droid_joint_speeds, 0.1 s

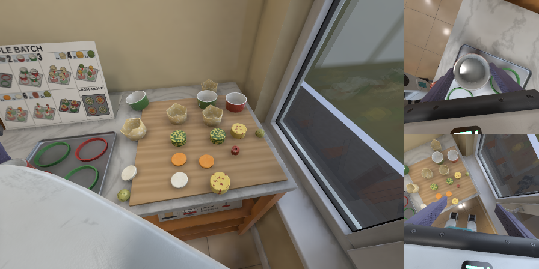R joints 155 11 -89 64 129 -115 63, 347 -50 536, 34 0 -94, 0 -100 0, 128. L joints 74 131 -78 123 -90 97 -33, 100 577 98, -24 11 -96, 43 90 -1, 94. Torso joints 316. Head 25 48. Camera 141 33 463, 61 28 -74, 42 -91 0

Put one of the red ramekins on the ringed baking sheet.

[0.00, 0.00, 0.00, 0.00, 0.00, 0.00, 0.00, 0.00, -0.07, -0.07, -0.28, 0.07, -0.22, -0.26, 0.17, 0.33, 0.000, 0.00, 0.00]
